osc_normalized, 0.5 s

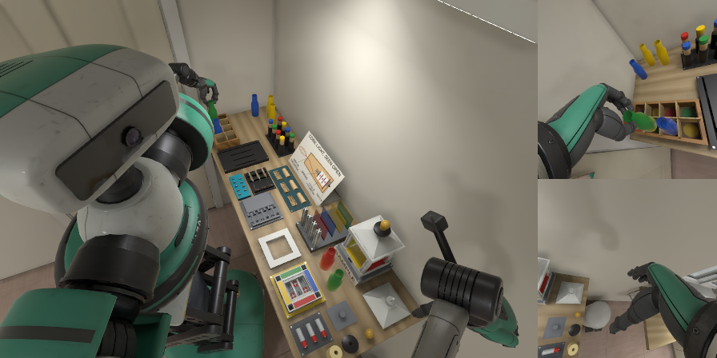R 577 -132 384, 0 0 -100, 100 0 0, 96, tips 15 -12 123, 21 106 124, 4 106 125, -13 107 122, -28 104 102. L -31 743 187, 0 1 -100, -57 -82 -1, 18, tips 15 -30 124, 24 -63 125, 6 -62 125, -10 -43 56, -22 -42 51. Base. Camera 254 -248 894, -1 62 -78, 100 3 1

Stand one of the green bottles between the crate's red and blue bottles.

[0.000, 0.000, 0.000, 0.000, 0.000, 0.000, -1.00, 0.000, 0.000, 0.000, 0.000, 0.000, 0.000, 0.000, 0.000, 0.000, 0.000, 0.000, 0.000, 0.000, 0.000, 0.000, 0.000, -0.003, -0.336, 0.000, 0.000, 0.000, 0.94, 0.000, 0.000, 0.000, 0.000, 0.000, 0.000, 0.000, 0.000, 0.000, 0.000, 0.000, 0.000, 0.000, 0.000, 0.000, 0.000, 0.000, 0.000]
